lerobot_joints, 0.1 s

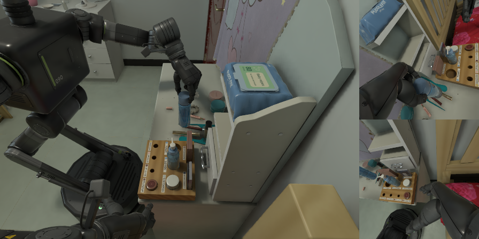R joints 103 77 -105 88 -53 66 -158, 446 -351 164, -41 67 -62, 87 7 -49, 96, tips 15 -12 123, 21 106 124, 4 106 125, -13 107 122, -28 104 102. L joints 75 24 -55 103 56 -87 29, 520 28 210, 1 0 -100, -82 58 0, 26, tips 14 -17 124, 16 -71 126, 7 -45 63, -10 -42 57, -22 -41 51. Torso joints 233. Base. Camera 608 -510 639, -14 69 -71, 98 20 0
{"right_j1.pos": 103.5, "right_j2.pos": 76.8, "right_j3.pos": -105.3, "right_j4.pos": 88.4, "right_j5.pos": -52.5, "right_j6.pos": 66.0, "right_j7.pos": -158.2, "right_grip.pos": 100, "right_thumb_x.pos": 14.9, "right_thumb_y.pos": -12.0, "right_thumb_z.pos": 123.1, "right_index_x.pos": 21.1, "right_index_y.pos": 105.6, "right_index_z.pos": 124.2, "right_middle_x.pos": 4.0, "right_middle_y.pos": 106.3, "right_middle_z.pos": 125.3, "right_ring_x.pos": -12.5, "right_ring_y.pos": 106.7, "right_ring_z.pos": 121.6, "right_little_x.pos": -28.1, "right_little_y.pos": 104.4, "right_little_z.pos": 102.2, "left_j1.pos": 74.9, "left_j2.pos": 24.5, "left_j3.pos": -54.5, "left_j4.pos": 103.3, "left_j5.pos": 55.8, "left_j6.pos": -87.0, "left_j7.pos": 29.2, "left_grip.pos": 27, "left_thumb_x.pos": 14.4, "left_thumb_y.pos": -17.0, "left_thumb_z.pos": 124.3, "left_index_x.pos": 15.9, "left_index_y.pos": -71.4, "left_index_z.pos": 125.6, "left_middle_x.pos": 6.8, "left_middle_y.pos": -44.6, "left_middle_z.pos": 62.8, "left_ring_x.pos": -9.7, "left_ring_y.pos": -41.6, "left_ring_z.pos": 56.6, "left_little_x.pos": -21.8, "left_little_y.pos": -41.5, "left_little_z.pos": 51.4, "t1.pos": 233.2, "forward.pos": 0.0, "left.pos": 0.0, "turn_left.pos": 0.0}

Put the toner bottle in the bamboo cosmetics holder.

{"right_j1.pos": 103.6, "right_j2.pos": 76.9, "right_j3.pos": -105.3, "right_j4.pos": 88.5, "right_j5.pos": -52.6, "right_j6.pos": 66.0, "right_j7.pos": -158.1, "right_grip.pos": 100, "right_thumb_x.pos": 14.9, "right_thumb_y.pos": -12.0, "right_thumb_z.pos": 123.1, "right_index_x.pos": 21.1, "right_index_y.pos": 105.6, "right_index_z.pos": 124.3, "right_middle_x.pos": 3.9, "right_middle_y.pos": 106.3, "right_middle_z.pos": 125.3, "right_ring_x.pos": -12.6, "right_ring_y.pos": 106.7, "right_ring_z.pos": 121.6, "right_little_x.pos": -28.2, "right_little_y.pos": 104.3, "right_little_z.pos": 102.2, "left_j1.pos": 75.9, "left_j2.pos": 18.5, "left_j3.pos": -57.1, "left_j4.pos": 103.1, "left_j5.pos": 52.8, "left_j6.pos": -88.9, "left_j7.pos": 34.4, "left_grip.pos": 11, "left_thumb_x.pos": 17.4, "left_thumb_y.pos": -40.0, "left_thumb_z.pos": 119.3, "left_index_x.pos": 17.6, "left_index_y.pos": -48.6, "left_index_z.pos": 118.3, "left_middle_x.pos": 6.8, "left_middle_y.pos": -44.2, "left_middle_z.pos": 63.3, "left_ring_x.pos": -10.2, "left_ring_y.pos": -42.2, "left_ring_z.pos": 56.0, "left_little_x.pos": -21.2, "left_little_y.pos": -40.7, "left_little_z.pos": 51.8, "t1.pos": 233.0, "forward.pos": -0.1, "left.pos": -0.2, "turn_left.pos": 0.0}
